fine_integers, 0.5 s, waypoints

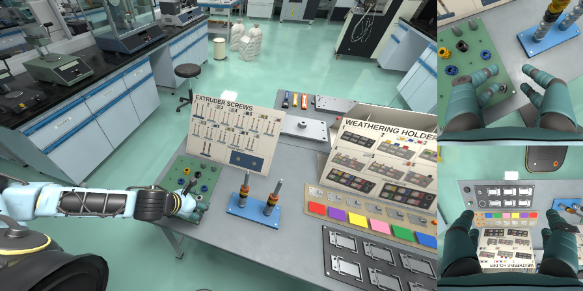R 359 -426 432, 0 0 -100, 0 100 0, 112, tips 19 -66 131, 19 66 131, -19 66 131, -19 -66 131. L 381 184 102, 54 -28 -80, -45 -89 1, 36, tips 19 26 131, 19 -26 131, -19 -26 131, -19 26 131. Base. Head 19 46. Camera 128 26 687, 66 23 -72, 32 -95 0
35908,-42635,43232,13,-31395,-39,11170,1859,-6586,13115,1857,6571,13121,-1857,6571,13121,-1857,-6570,13121,38111,18430,10222,27602,-6461,9275,3602,1857,2628,13075,1857,-2594,13063,-1857,-2630,13113,-1857,2642,13105,0,0,0,3287,8005

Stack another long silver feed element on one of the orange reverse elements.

35904,-42609,43243,13,-31391,-20,11170,1859,-6583,13117,1857,6567,13123,-1857,6567,13123,-1857,-6567,13123,38777,31988,7608,28725,-4203,9339,3604,1857,2647,13079,1857,-2627,13069,-1857,-2655,13070,-1857,2695,13044,-1,-5,4,3287,8005
